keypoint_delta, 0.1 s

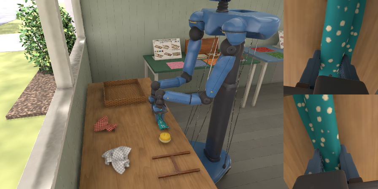R 95 891 1377, 0 100 0, -98 0 -21, 31. L 124 899 1243, 0 100 0, 98 0 20, 37. Base. Camera 929, -1 48 88, 100 2 0

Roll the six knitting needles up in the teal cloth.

R500500500495500499504499502 L500500500496500499504500501 B500500500
